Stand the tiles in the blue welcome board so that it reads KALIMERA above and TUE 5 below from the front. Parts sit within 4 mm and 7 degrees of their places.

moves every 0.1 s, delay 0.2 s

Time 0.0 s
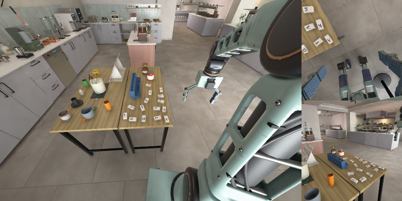C545 R567603355500600500599500486138e540502277

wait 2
B501498502
B502497504
B503495505
B504494506
B505492508
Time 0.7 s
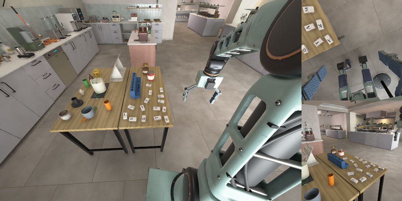C545 R567603355500600500599500486138e540502277

B506491510
B506489512
B507488514
B509486515
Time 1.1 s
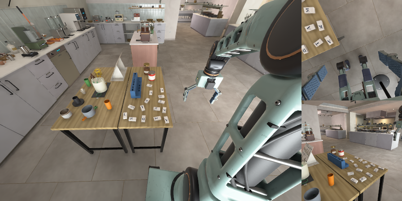C545 R567603355500600500599500486138e540502277

B510485516
B510483518
B511482520
B512481521
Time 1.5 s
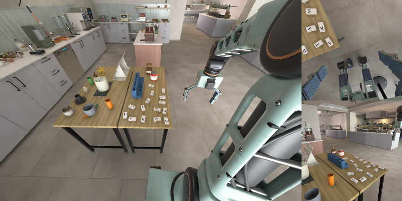C545 R567603355500600500599500486138e539502277

B513479522
B514478524
B515477526
B516476527
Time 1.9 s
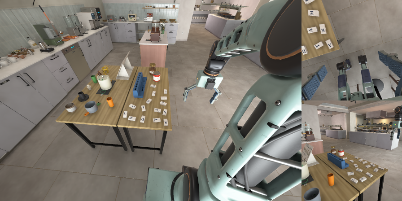C545 R567603355500600500599500486138e539502277

B516474528
B517473529
B518472531
B519471532
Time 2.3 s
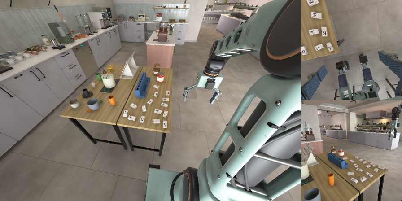C545 R567603355500600500599500486138e539502276

B519470533
B520469534
B520468535
B521467536
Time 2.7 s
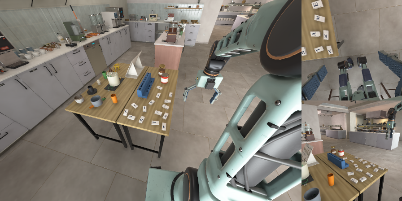C545 R567603355500600500599500486138e539502276

B522466537
B523466537
B523465538
B523464540
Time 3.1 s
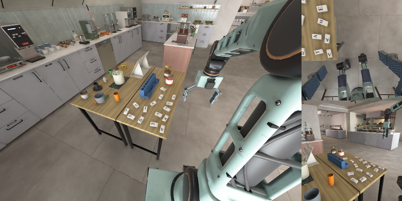C545 R567603355500600500599500486138e538502276

B523464540
B524463541
B525463541
B525462542
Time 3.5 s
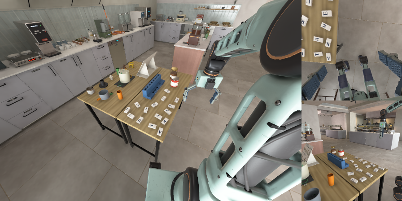C545 R567603355500600500599500486138e538502276

B525462543
B526461543
B526461543
B526460543
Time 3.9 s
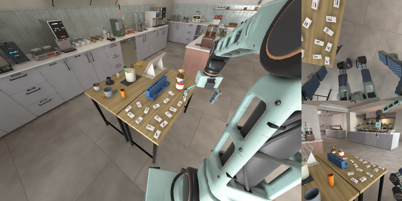C545 R567603355500600500599500486138e538502276

B526460544
B526461544
B526461544
B526460544
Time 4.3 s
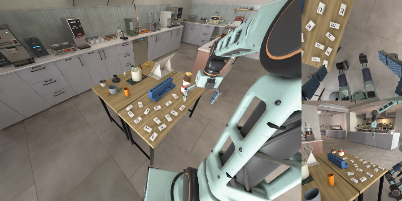C545 R567603355500600500599500486138e538502276

B525460543
B526460544
B526461543
B526461543
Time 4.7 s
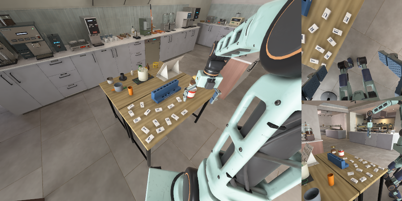C545 R567603355500600500599500486138e538502276

B525461543
B526461544
B526461543
B525463541
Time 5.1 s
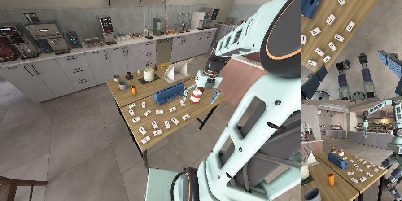C545 R567603355500600500599500486138e538502276

B524463541
B524463540
B523464540
B523464540
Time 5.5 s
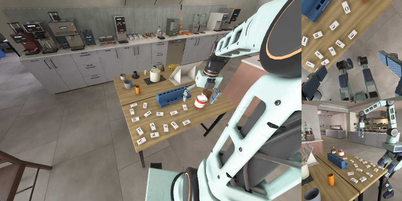C545 R567603355500600500599500486138e538502276

B523465539
B523466538
B522466537
B521467536
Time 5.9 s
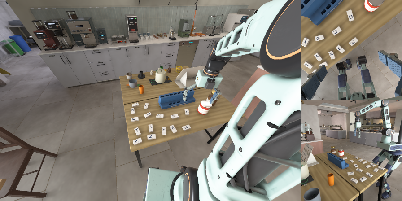C545 R567603355500600500599500486138e539502276

B520468535
B519470533
B519470532
B519471531
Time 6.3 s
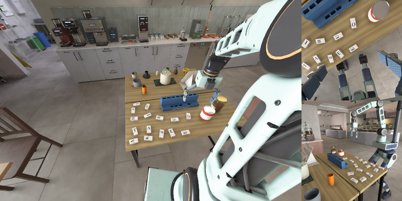C545 R567603355500600500599500486138e539502276

B518472531
B517474530
B516475527
B515476526
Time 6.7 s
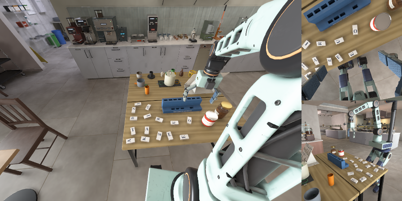C545 R567603355500600500599500486138e539502276

B514477525
B514479524
B513480522
B512481521
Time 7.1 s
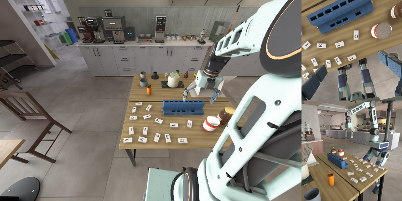C545 R567603355500600500599500486138e539502277

B511482519
B510483518
B509485516
B508487514
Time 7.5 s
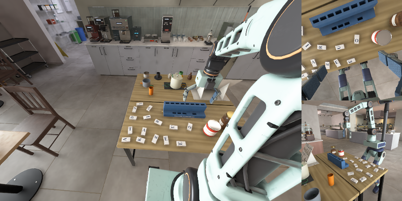C545 R567603355500600500599500486138e539502277

B508488513
B507490512
B505491510
B504493508
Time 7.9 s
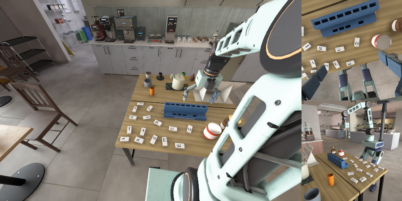C545 R567603355500600500599500486138e540502277

B504494506
B503496504
B501497503
hold
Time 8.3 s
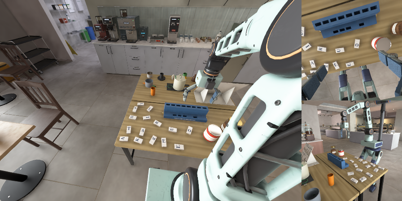C545 R567603355500600500599500486138e540502277

hold
hold
hold
R500496500e500497500
R500489500e500489500
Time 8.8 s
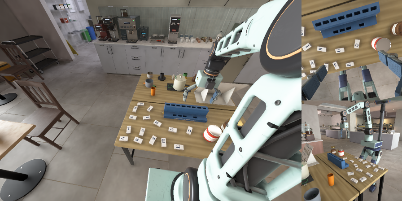C545 R567603355500600500599500486138e540502277

R500482500e500482500
R500476500e500479499
R500475500e500479499
R500476500e500479499
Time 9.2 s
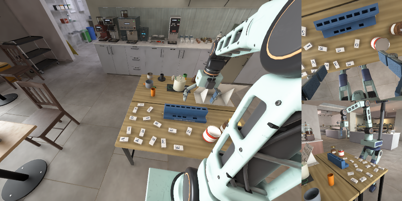C545 R567602355500600500599500486138e540502277

R500480500e500480500
R500481500e500480501
R500483500e500480501
R500487500e500480502
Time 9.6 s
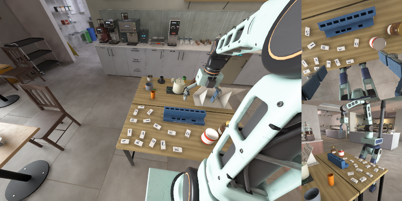C545 R567601355500600501599500486138e540502277

R500494500e500489502
R500499500
hold
hold
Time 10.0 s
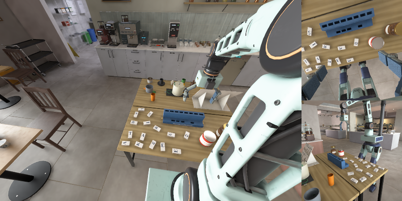C545 R567603355500600500599500486138e540502277

hold
R491507498498497499460
R480516495495493497460
R469526493493489495460
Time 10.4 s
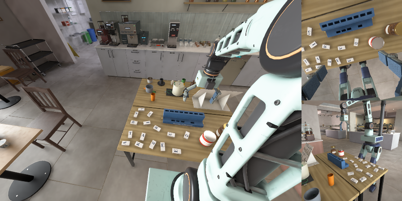C545 R567603355500600500599500486138e540502277

R463532491491486494460
R461534490490485494460
R461534490490486495460
R461533490491486495460
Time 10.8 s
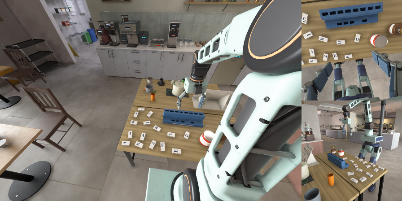C545 R555613352507599491600493502105e538503282

R461533491491486494472
R461533490491486494500
R460534490490485495500
R461533491490486495500
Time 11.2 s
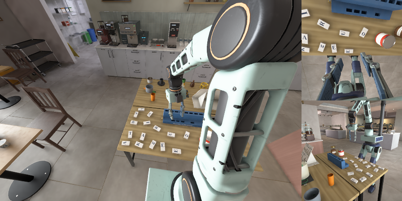C545 R537628349520596479596486525048e532508294

R460534491491486495500
R461533491491486495500
R461533490491485495500
R461534491491485495500
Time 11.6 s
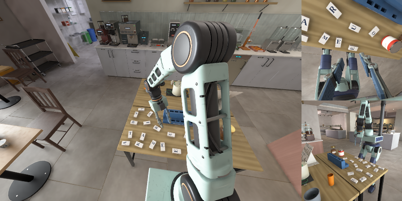C545 R520644344533590471586483548048e521518309

R461534491491486495500
R461534491491486494500
R461534491491486494500
R461533491491486495500
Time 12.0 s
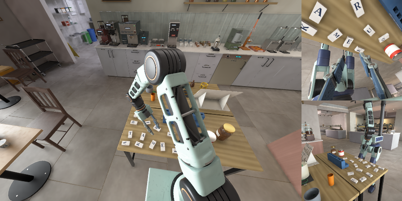C545 R502658341548581467572485568048e505534320

R461533491491485495500
R461534492491485495500
R462534491491486495500
R468529492492488496500
